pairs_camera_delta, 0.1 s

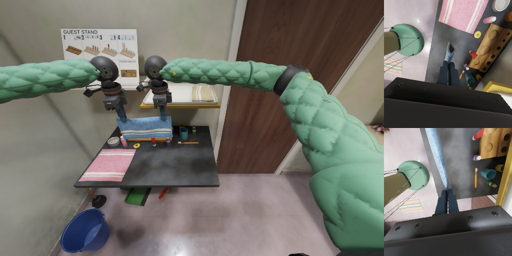R -131 -53 600, 0 79 62, -8 -61 79, 4. L -314 -44 587, 0 79 62, -8 -62 78, 4. Base. Head -9 37. Camera 709, 0 -79 -61

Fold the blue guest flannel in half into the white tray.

R: position x=+10 y=-43 z=-26 rotation rx=-0.3 ry=-2.3 rz=-1.8 grip=-4 | L: position x=+11 y=-37 z=-34 rotation rx=-0.2 ry=-2.6 rz=-2.0 grip=-4 | base forward=+0 left=+0 turn_left=+0.0
